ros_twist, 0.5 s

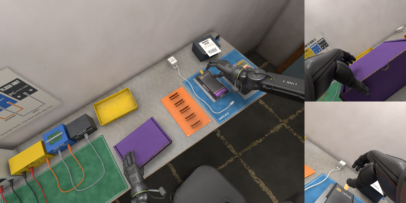R 530 -421 121, 56 16 -81, 83 -7 55, 30, tips 13 18 104, 18 61 105, 3 61 105, -10 61 102, -23 63 92. L 471 127 86, 49 -29 -82, -82 15 -55, 76, tips 13 5 105, 18 -84 105, 3 -84 105, -10 -84 102, -23 -84 88. Base. Camera 341 44 808, 37 -20 -91, -67 -73 -11

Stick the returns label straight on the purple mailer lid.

right_twist: {linear: {x: 0.019, y: -0.176, z: -0.032}, angular: {x: -0.30, y: -0.39, z: -0.50}}
right_gripper: {position: 0.030}
right_thumb: {thumb_x: 0.000, thumb_y: 0.000, thumb_z: 0.000}
right_index: {index_x: 0.000, index_y: 0.000, index_z: 0.000}
right_middle: {middle_x: 0.000, middle_y: 0.000, middle_z: 0.000}
right_ring: {ring_x: 0.000, ring_y: 0.000, ring_z: 0.000}
right_little: {little_x: 0.000, little_y: 0.000, little_z: 0.000}
left_twist: {linear: {x: -0.007, y: 0.035, z: 0.023}, angular: {x: 0.10, y: 0.09, z: 0.04}}
left_gripper: {position: 0.075}
left_thumb: {thumb_x: -0.002, thumb_y: 0.001, thumb_z: 0.000}
left_index: {index_x: 0.000, index_y: 0.000, index_z: 0.000}
left_middle: {middle_x: 0.000, middle_y: 0.000, middle_z: 0.000}
left_ring: {ring_x: 0.000, ring_y: 0.000, ring_z: 0.000}
left_little: {little_x: 0.000, little_y: 0.000, little_z: 0.000}
cmd_vel: {linear: {x: 0.000, y: 0.000}, angular: {z: 0.000}}
